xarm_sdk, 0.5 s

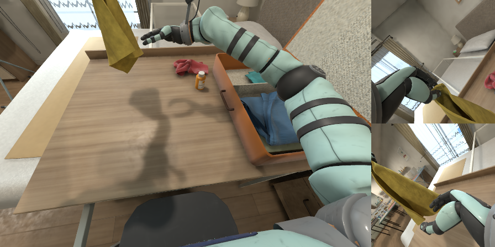R 621 41 242, -36 92 -12, 90 31 -31, 37, tips 13 14 104, 18 64 106, 4 64 105. L 664 131 414, 36 -10 -93, -90 24 -37, 2, tips 14 -34 103, 18 -50 105, 4 -48 104. Base. Head -9 46. Camera 172 -12 429, 54 -10 -84, -15 -99 3
right.set_servo_cartesian([621.3, 40.6, 241.6, -111.4, -70.7, 41.6])
right.set_gripper_position(394)
right.move_thumb(12.7, 14.2, 104.4)
right.move_index(17.6, 64.1, 105.7)
right.move_middle(3.5, 64.3, 105.4)
left.set_servo_cartesian([663.6, 130.9, 413.5, -158.1, -0.1, -104.9])
left.set_gripper_position(21)
left.move_thumb(14.2, -34.3, 103.4)
left.move_index(18.0, -49.7, 104.9)
left.move_middle(3.6, -48.1, 104.5)
base.move(0.0, 0.0, 0.0)
head.move(-8.6, 45.7)

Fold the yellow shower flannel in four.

right.set_servo_cartesian([617.9, 68.3, 238.7, -111.8, -70.8, 41.8])
right.move_thumb(12.6, 13.8, 104.4)
right.move_index(17.7, 64.6, 105.6)
right.move_middle(3.5, 65.1, 105.4)
left.set_servo_cartesian([663.0, 131.4, 413.9, -158.0, -0.1, -104.9])
left.set_gripper_position(0)
left.move_thumb(14.9, -47.1, 98.4)
left.move_index(17.3, -39.7, 100.9)
left.move_middle(3.9, -44.3, 103.5)
